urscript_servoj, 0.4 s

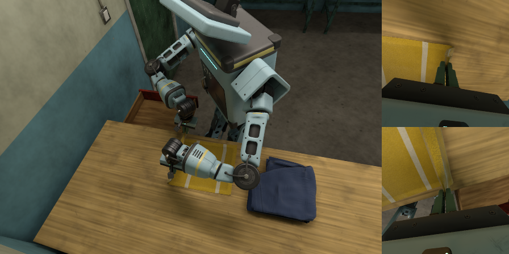R joints 78 -1 -97 103 66 -95 55, 281 67 924, 10 -9 -99, 77 -63 13, 5. L joints 55 51 -60 111 61 -87 103, 423 260 922, 14 -5 -99, 77 -62 14, 4. Torso joints 519. Base. Camera 429 750 1893, -15 -58 -80, -92 38 -10
servoj([1.3643, -0.0140, -1.6890, 1.8037, 1.1554, -1.6518, 0.9541]) # right
rq_move(244) # right
servoj([0.9622, 0.8939, -1.0523, 1.9335, 1.0565, -1.5159, 1.7989]) # left
rq_move(245) # left
set_torso([0.519])
set_base([0.000, 0.000, 0.0000])

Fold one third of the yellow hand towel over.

servoj([1.3667, -0.0065, -1.6881, 1.8027, 1.1557, -1.6504, 0.9458]) # right
rq_move(245) # right
servoj([0.9676, 0.8796, -1.0533, 1.9203, 1.0530, -1.5179, 1.7976]) # left
rq_move(250) # left
set_base([-0.003, 0.002, 0.0018])
